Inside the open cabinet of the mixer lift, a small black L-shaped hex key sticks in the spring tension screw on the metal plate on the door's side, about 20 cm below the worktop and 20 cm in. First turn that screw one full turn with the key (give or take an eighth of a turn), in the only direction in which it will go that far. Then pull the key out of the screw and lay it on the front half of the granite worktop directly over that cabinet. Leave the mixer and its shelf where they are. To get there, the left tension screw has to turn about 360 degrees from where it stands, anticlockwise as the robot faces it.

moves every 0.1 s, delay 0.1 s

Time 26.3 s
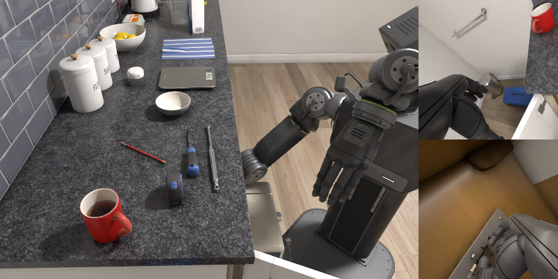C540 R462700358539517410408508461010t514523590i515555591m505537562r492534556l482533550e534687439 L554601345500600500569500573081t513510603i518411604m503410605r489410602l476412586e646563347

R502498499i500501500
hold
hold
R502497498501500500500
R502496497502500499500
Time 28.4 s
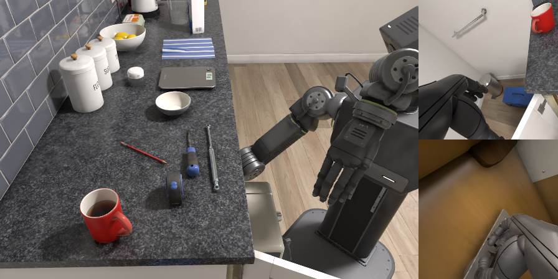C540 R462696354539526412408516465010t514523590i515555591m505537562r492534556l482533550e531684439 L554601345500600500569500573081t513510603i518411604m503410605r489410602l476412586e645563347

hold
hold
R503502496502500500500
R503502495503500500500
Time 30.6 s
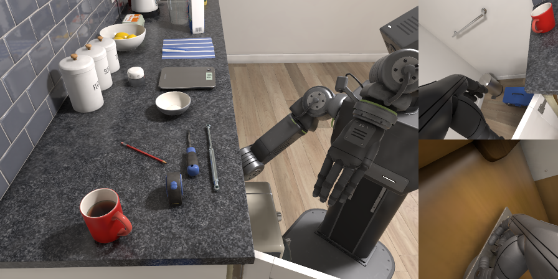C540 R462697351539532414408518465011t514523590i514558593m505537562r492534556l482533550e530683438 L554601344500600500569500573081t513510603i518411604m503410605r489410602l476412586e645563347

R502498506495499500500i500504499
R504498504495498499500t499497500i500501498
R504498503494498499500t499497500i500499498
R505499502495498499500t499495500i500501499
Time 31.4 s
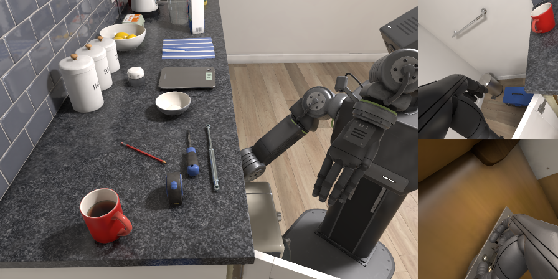C540 R464696354542521412409516461022t514515590i514564592m505537562r492534556l482533550e532685439 L554601345500600500569500573081t513510603i518411604m503410605r489410602l476412586e645563347

R504498502495497499500t499497500i499503500
R503498503494496499500t499494502i499506502
R503498504494496499500t501498500i500502500
R502498505495496499500t500494504i500506504
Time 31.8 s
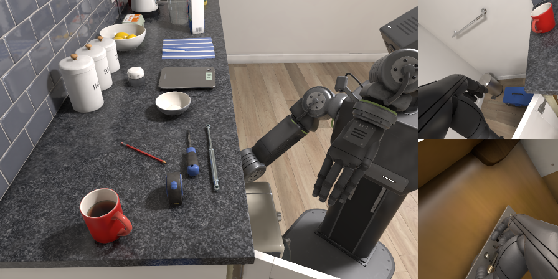C540 R465696354546516412411514456029t512511591i513568592m505537562r492534556l482533550e532685438 L554601344500600500569500573081t513510603i518411604m503410605r489410602l476412586e645563347

R502498506495496499500t500496503i500503503
R501498506495495499500t500494506i500506507
R501499506495495499500
R501498505
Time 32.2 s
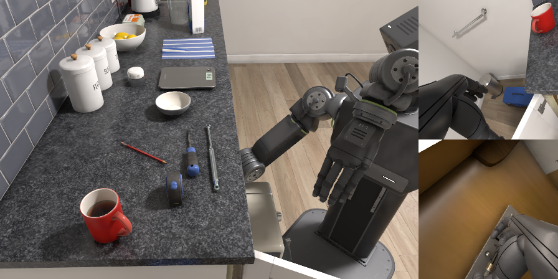C540 R465695356550509414414513451038t513505595i512574597m505537562r492534556l482533550e531683437 L554601344500600500569500573081t513510603i518411604m503410605r489410602l476412586e645563347

Rt500499501
hold
R502499500
hold
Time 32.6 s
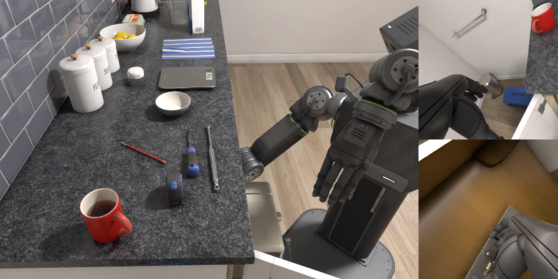C540 R465695357553507415415512448041t513502598i513577600m505537562r492534556l482533550e530682436 L554601344500600500569500573081t513510603i518411604m503410605r489410602l476412586e645563347

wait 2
R501500499
R501502497
R501503496
R502503496
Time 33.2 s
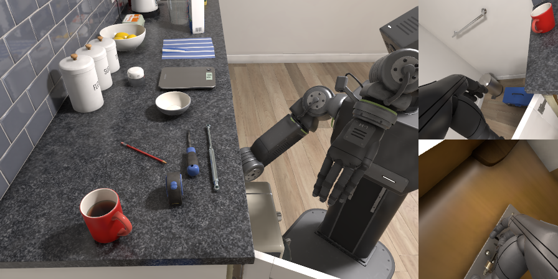C540 R465696357553506415415512448041t513502598i513577600m505537562r492534556l482533550e530682436 L554601344500600500569500573081t513510603i518411604m503410605r489410602l476412586e645563347

R502502497
R502502497500501500500
R501503496
R502504496500501500500i499501499
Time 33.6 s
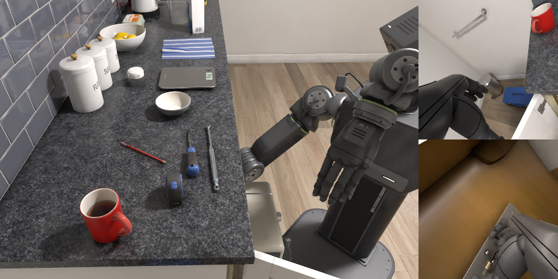C540 R465697356552506415415512449041t513502598i514575600m505537562r492534556l482533550e530681435 L554601345500600500569500573081t513510603i518411604m503410605r489410602l476412586e645563347

R502505496i498502499
R502506497501501500500i498504499
R502506497501501500500i497504500
R502506498i496505500
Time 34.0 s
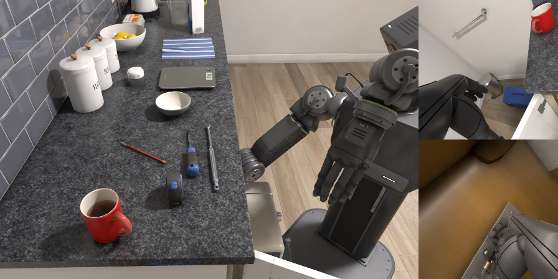C540 R465698355551507414414511450040t513502598i515574599m505537562r492534556l482533550e530681434 L554601345500600500569500573081t513510603i518411604m503410605r489410602l476412586e645563347

R502506498
R502506498501501499500i495505500
R502506498i495505500
R502506499i495505500
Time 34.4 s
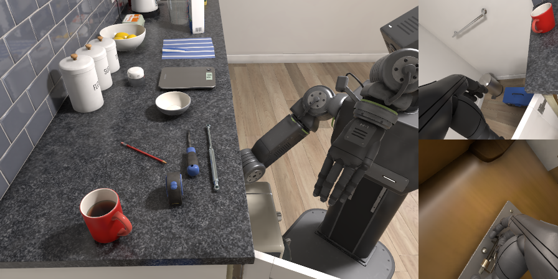C540 R465699355550507414414510451041t513502598i514575600m505537562r492534556l482533550e530682434 L554601345500600500569500573081t513510603i518411604m503410605r489410602l476412586e645563347

R502506500502500499500
hold
R502505501
hold
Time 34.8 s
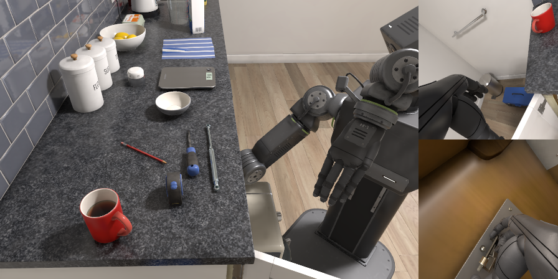C540 R466700354550508414413511451042t513502598i513578600m505537562r492534556l482533550e531682434 L554601344500600500569500573081t513510603i518411604m503410605r489410602l476412586e645563347

Ri495502499
R501503500501500499500
Ri495500498
hold
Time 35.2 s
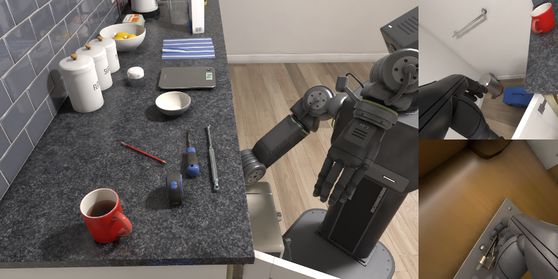C540 R466701354550508414414511451043t513502598i513579600m505537562r492534556l482533550e531682434 L554601344500600500569500573081t513510603i518411604m503410605r489410602l476412586e645563347

Ri496499499
Ri496499499
Ri496498500
hold
R501504502502500499500i496498500
R501505502
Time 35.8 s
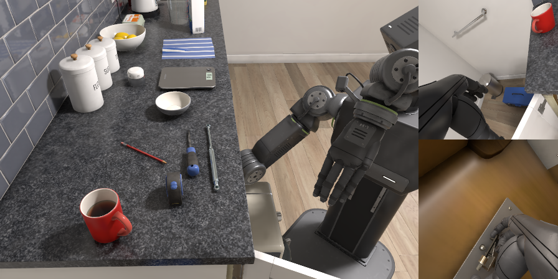C540 R466701354550508414414511451042t513502598i512578599m505537562r492534556l482533550e531682434 L554601344500600500569500573081t513510603i518411604m503410605r489410602l476412586e645563347

R501506503i496497499
R501506503502500499500
R502506504503500499500
R502506504504500499500i497496500
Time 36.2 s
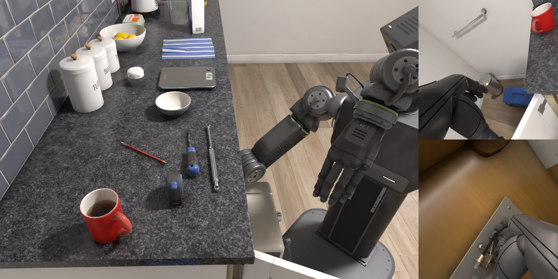C540 R466702355550510414414511451042t513502598i512579599m505537562r492534556l482533550e531682434 L554601344500600500569500573081t513510603i518411604m503410605r489410602l476412586e645563347

R502505504504499498500
R501505505i497494500
R501505506502499498500
Ri497493500
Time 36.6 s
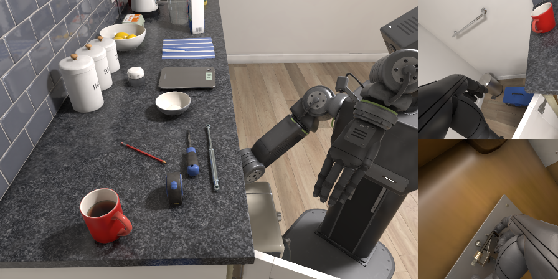C540 R466703355551512415414513450043t513502598i512580599m505537562r492534556l482533550e530682434 L554601344500600500569500573081t513510603i518411604m503410605r489410602l476412586e645563347

Ri497492500
R501502503501500499500
Ri497491500
Ri498490500
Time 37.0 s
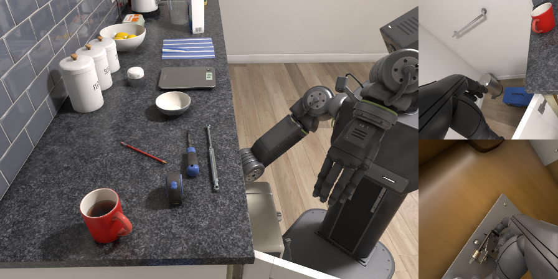C540 R466703356552512416415514449043t513502598i512580599m505537562r492534556l482533550e530682435 L554601344500600500569500573081t513510603i518411604m503410605r489410602l476412586e645563347

hold
Ri498490500
R502501503i498489500
hold
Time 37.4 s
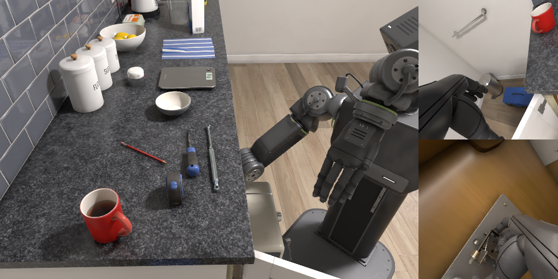C540 R466703356552512416415514449043t513502598i512579599m505537562r492534556l482533550e530681435 L554601344500600500569500573081t513510603i518411604m503410605r489410602l476412586e645563347

R502502504501500499500
R501502505i499488500
R501502507
R501502507
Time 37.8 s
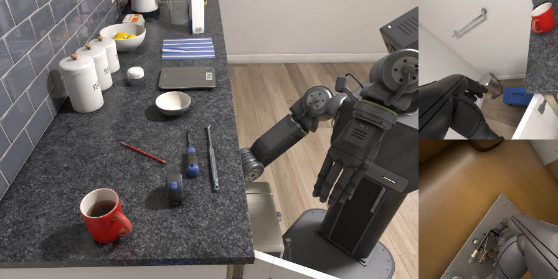C540 R466704356553512416415514449042t513502598i512579599m505537562r492534556l482533550e530681435 L554601344500600500569500573081t513510603i518411604m503410605r489410602l476412586e645563347

R502501507i499487500
R502500507
hold
R501500506
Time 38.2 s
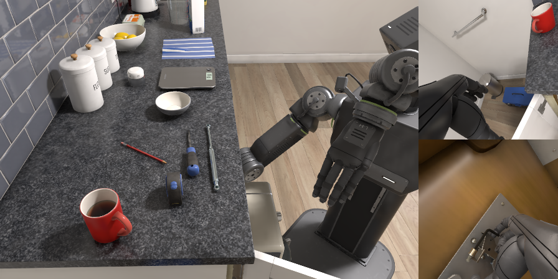C540 R466704358553512416415515449042t513502598i512578599m505537562r492534556l482533550e530682436 L554601344500600500569500573081t513510603i518411604m503410605r489410602l476412586e645563347

Ri500487500
Ri500486500
hold
Ri501487500
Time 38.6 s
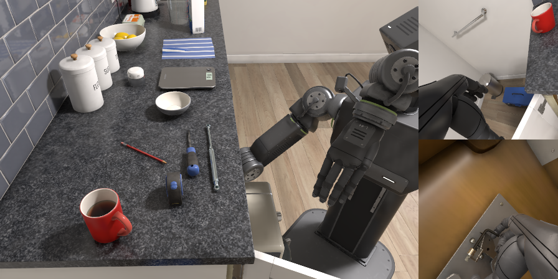C540 R466704358553512416415515449042t513502598i511577600m505537562r492534556l482533550e530682436 L554601344500600500569500573081t513510603i518411604m503410605r489410602l476412586e646563347

hold
Ri501487499
R502499501
R502500499
R501500498
R500501496500501501500
R498501496501503501500
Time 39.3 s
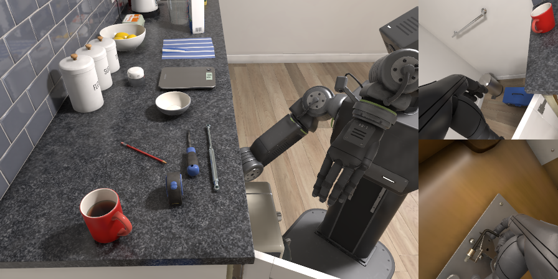C540 R465704358553512416415515449041t513502598i512575599m505537562r492534556l482533550e529681436 L554601345500600500569500573081t513510603i518411604m503410605r489410602l476412586e645563347

R496500496501505501500i501491500
R494499497502507502500i501494500
R492499499503508504500i501497500
R489499503504510506500i500501500
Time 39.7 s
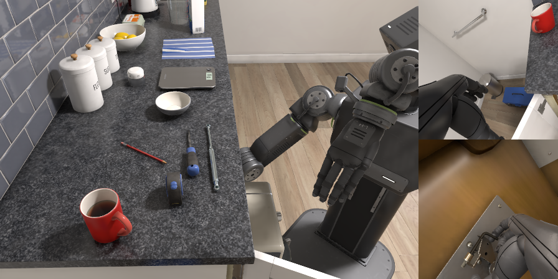C540 R463705357549514414413514453037t513502598i513567599m505537562r492534556l482533550e529681435 L554601344500600500569500573081t513510603i518411604m503410605r489410602l476412586e645563347

R488498506506511508500i500507500
R488498509508512509500i500509500
R490497510509512510500i500508500e507511519
R493496509508510509500
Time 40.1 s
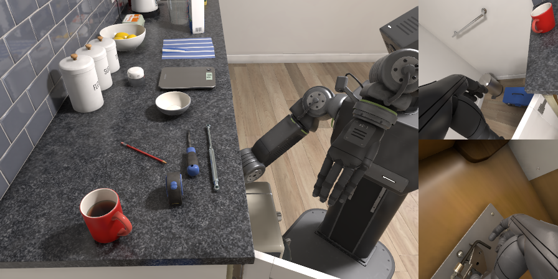C540 R459705358537523410407510464039t513502598i513572599m505537562r492534556l482533550e531684437 L554601344500600500569500573081t513510603i518411604m503410605r489410602l476412586e645563347

hold
R499497503502503503500
R501499501
hold
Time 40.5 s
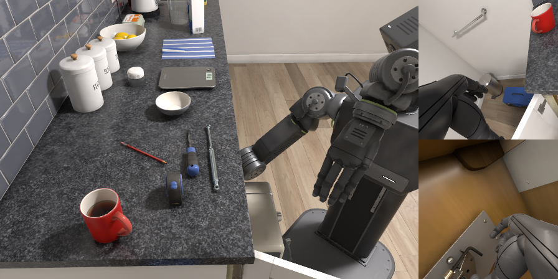C540 R456705360527532409404505473041t513502598i513576599m505537562r492534556l482533550e533686442 L554601345500600500569500573081t513510603i518411604m503410605r489410602l476412586e645563347

hold
hold
Rt500498502i500502502m500500504
Rt500495504i503506504m499504519
Rt500491505i504507505m499524537
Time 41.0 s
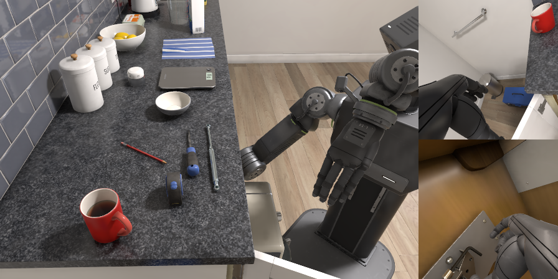C540 R456705360526532409404504474043t513501599i513578601m505536565r492534556l482533550e533687442 L554601344500600500569500573081t513510603i518411604m503410605r489410602l476412586e645563347

Rt502490503i506509503m500544537
Rm501544523
Rt500497500i503503500m501532507
Rt498498500i501501500m501516500
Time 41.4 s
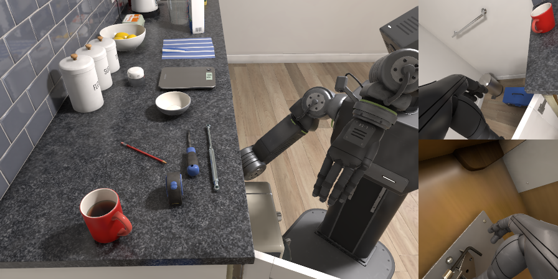C540 R456705360526532409404504474080t514491603i519588604m505579605r492534556l482533550e533687442 L554601344500600500569500573081t513510603i518411604m503410605r489410602l476412586e645563347

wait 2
Rm500501500
Rt500503501i500498501m500498500
R501499499t500504502m500497501r500500499
Rt500502500m500498500
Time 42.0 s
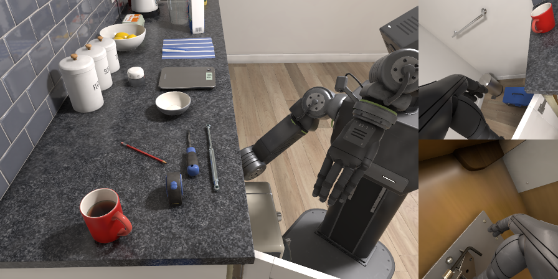C540 R456705360526532409404504474080t512490603i519589604m506589605r492534556l482533550e533687442 L554601344500600500569500573081t513510603i518411604m503410605r489410602l476412586e645563347

R502498498t500502501i500497501m500498500
R502498497t500506502i500495501m500495500r500500499l500500499
R502498497t500504501i500498500m500498500r500500501l500500501
R501498496t500505500i500497500m500495500r500500501l500500501
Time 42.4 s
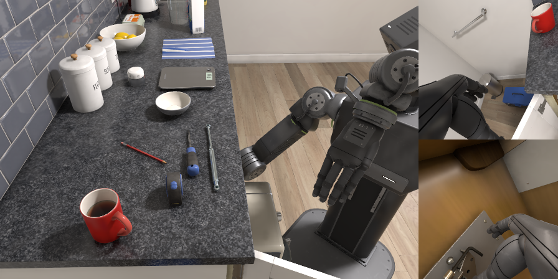C540 R457705360526532409404504474079t512494604i519585606m505586605r492534555l482533550e533686442 L554601344500600500569500573081t513510603i518411604m503410605r489410602l476412586e645563347

R501498497i501497500m500495500
R501498496t500502500i501496500
R502499497t500504500i500496500m500495500l500500499
R502499497t500504500i500497500m500495500
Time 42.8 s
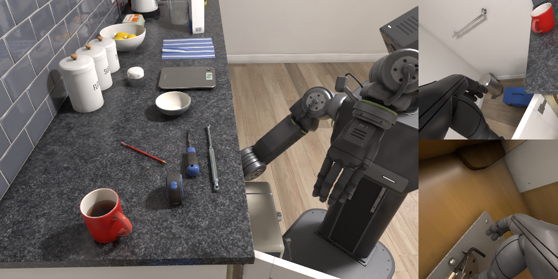C540 R457704358526532409404504474068t512499605i520580606m505580605r492534556l482533551e533686441 L554601344500600500569500573081t513510603i518411604m503410605r489410602l476412586e645563347

R501499497i500497500m500495500
R501498496t500503500i500497500m500495500
Rt500504500i500497500m500496500
R501498497i500497500m500495500
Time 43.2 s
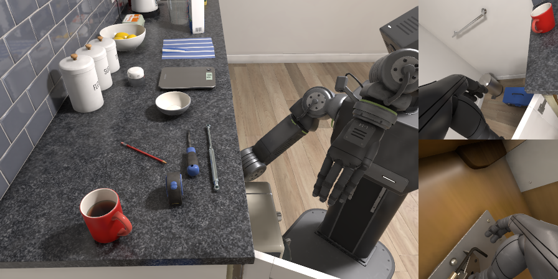C540 R457705357526532409404504474059t513503605i520576606m505574605r492534556l482533550e533686440 L554601344500600500569500573081t513510603i518411604m503410605r489410602l476412586e645563347

R501498498t500503500i500497500m500496500
R501498498t500503500i500497500
Rt500503500i500496500
Rt500504500
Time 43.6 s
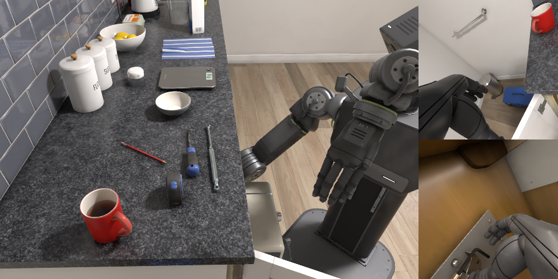C540 R457704356526532409404504474051t513507605i520573606m505569605r492534556l482533550e532686439 L554601344500600500569500573081t513510603i518411604m503410605r489410602l476412586e645563347

Ri500496500m500497500
Rt500504500i500496500
Rt500500499i500500499m500499500
Rt500505499i500498499m500497499r500500499
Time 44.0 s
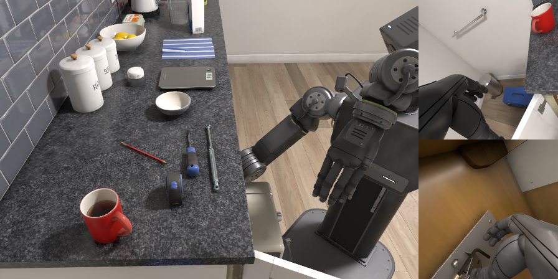C540 R457704356526532409404504474043t513511604i520568605m505567605r492534556l482533550e532685439 L554601344500600500569500573081t513510603i518411604m503410605r489410602l476412586e645563347

Rt500501500i500497500m500497500
Rt500507500i500491500m500495500
Rt500504500i500490500m500496500
Rt500504500i500495500m500495500
Rt500504500i500496500m500495500
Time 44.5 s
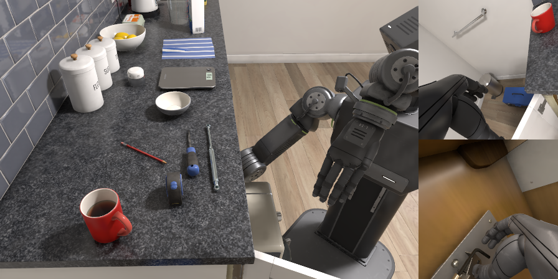C540 R457704356526532409404504474031t513517604i520559605m505561605r492534555l482533550e532685439 L554601344500600500569500573081t513510603i518411604m503410605r489410602l476412586e645563347

Rm500496500r500500501
Rt500504500
Rt500502500
Rt500506499i500497499m500496499r500500498l500500499
Rt500501500i499500500m500499500r500500499l500500501
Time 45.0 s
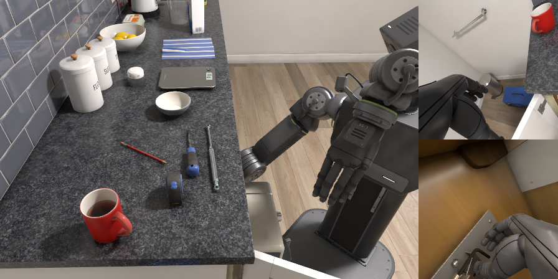C540 R457704356526532409404504474023t513521604i520557605m505557605r492534556l482533550e532685439 L554601344500600500569500573081t513510603i518411604m503410605r489410602l476412586e645563347

Rt500504499i500498500m500498499r500500499l500500499
Rt500499501i500501501m500502501r500500501l500500501
hold
hold
Rt500499500
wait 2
Rt500503499i500498499m500498499
R501498501t500508499i500496499m500496499r500500498l501500498
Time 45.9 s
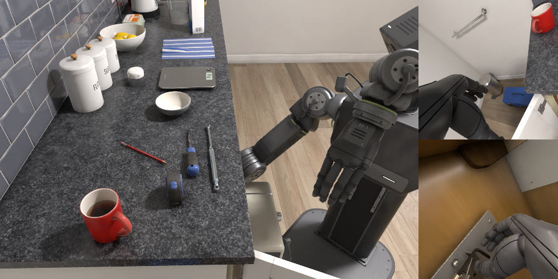C540 R457704356526532409404504474021t513522605i520556606m505557606r492534555l482533550e532685439 L554601344500600500569500573081t513510603i518411604m503410605r489410602l476412586e645563347

Rt500505500i500495500m500495500r499500500l501500500
Rm500496500r500500501
Rt500502500i500496500m500496500r500500501l500500501
Rt500503500i500495500m500495500
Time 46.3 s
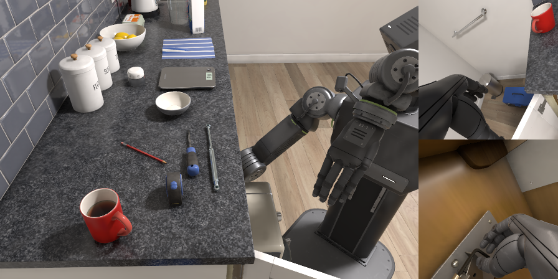C540 R457704356526532409404504474011t513528604i520552605m505552605r491534555l482533550e532686439 L554601344500600500569500573081t513510603i518411604m503410605r489410602l476412586e645563347

Rt500504500i500495500
Ri500495500m500495500
Rt500504500i500495500m500495500
Rt500504500i500495500m500499500
